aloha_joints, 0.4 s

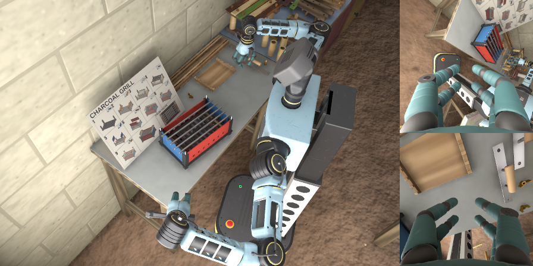R joints 100 113 -98 130 -92 93 -31, 289 -434 928, -1 1 -100, -66 -75 0, 29, tips 19 -22 131, 19 23 131, -19 23 131, -19 -23 131. L joints 123 109 -92 102 -51 112 -67, 301 432 1100, 13 -63 -77, 14 -75 64, 20, tips 19 18 131, 19 -18 131, -19 -18 131, -19 18 131. Torso joints 661. Base. Camera 142 840 2157, 15 -54 -83, -95 -31 3
[2.146, 1.902, -1.599, 1.776, -0.897, 1.949, -1.176, 0.18, 0.019, 0.018, 0.131, 0.019, -0.018, 0.131, -0.019, -0.018, 0.131, -0.019, 0.018, 0.131, 1.740, 1.969, -1.708, 2.269, -1.599, 1.630, -0.542, 0.26, 0.019, -0.022, 0.131, 0.019, 0.023, 0.131, -0.019, 0.023, 0.131, -0.019, -0.023, 0.131, 0.661, 0.000, 0.000, 0.000]

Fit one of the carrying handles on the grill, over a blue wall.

[2.145, 1.905, -1.603, 1.779, -0.899, 1.945, -1.179, 0.18, 0.019, 0.018, 0.131, 0.019, -0.018, 0.131, -0.019, -0.018, 0.131, -0.019, 0.018, 0.131, 1.716, 2.131, -1.749, 2.023, -1.669, 1.566, -1.302, 0.26, 0.019, -0.022, 0.131, 0.019, 0.023, 0.131, -0.019, 0.023, 0.131, -0.019, -0.023, 0.131, 0.663, 0.000, 0.000, 0.000]
